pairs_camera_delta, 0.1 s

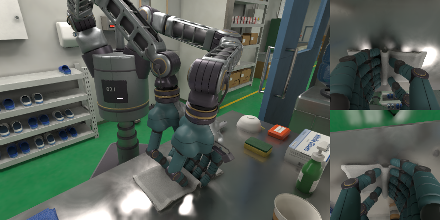R 23 184 707, 6 94 34, 81 -24 53, 29, tips 0 -28 229, 37 30 233, 0 29 233, -37 30 234. L 83 220 628, -5 87 50, -82 25 -52, 28, tips 0 28 229, 37 -29 233, 0 -29 233, -37 -29 233. Camera 493, 1 -91 -42

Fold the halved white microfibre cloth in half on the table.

R: position x=-2 y=+5 z=+2 rotation rx=-0.2 ry=-0.2 rz=+0.2 grip=-9 thumb thumb_x=+0 thumb_y=+7 thumb_z=-2 index index_x=+0 index_y=-5 index_z=-1 middle middle_x=+0 middle_y=-5 middle_z=-1 ring ring_x=+0 ring_y=-5 ring_z=-1 | L: position x=-1 y=+3 z=+1 rotation rx=+0.2 ry=-0.1 rz=+0.5 grip=-9 thumb thumb_x=+0 thumb_y=-6 thumb_z=-1 index index_x=+0 index_y=+4 index_z=+0 middle middle_x=+0 middle_y=+4 middle_z=+0 ring ring_x=+0 ring_y=+5 ring_z=+0
